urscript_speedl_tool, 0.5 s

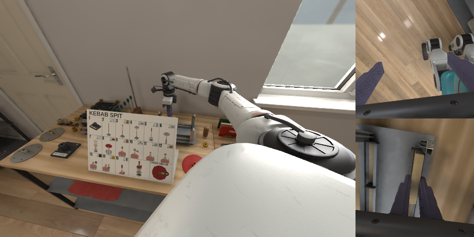R -51 471 617, -1 100 1, 16 -1 99, 15. L -311 197 -197, 0 100 0, 61 0 79, 128. Base. Head -52 38. Camera 561, 0 61 79, 100 0 0

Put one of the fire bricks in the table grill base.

speedl(in_tool([-0.001, 0.001, 0.023, 0.00, 0.00, 0.00]), a=5) # right
rq_move(255) # right
speedl(in_tool([0.000, 0.000, 0.000, 0.00, 0.00, 0.00]), a=5) # left
rq_move(0) # left
set_base([0.000, 0.000, 0.000])
set_head([0.00, 0.00])
